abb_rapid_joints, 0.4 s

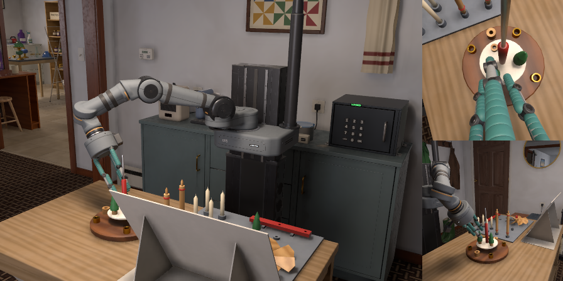R joints 9 30 66 51 -116 -104 53, 627 -160 114, 8 61 -79, 91 27 30, 40. Torso joints 761. Base. Camera 1651 778 675, -83 -48 -27, -51 86 2
MoveAbsJ [9.3,29.6,66.2,50.8,-116.0,-103.7,52.7], vmax, fine, tool0;
g_MoveTo 40.5;
Set_torso [761.2];
Set_base [0.0,0.0,0.0];

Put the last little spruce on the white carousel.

MoveAbsJ [8.1,32.6,56.8,58.7,-115.2,-106.9,53.8], vmax, fine, tool0;
g_MoveTo 45.5;
Set_base [0.0,-0.1,0.0];
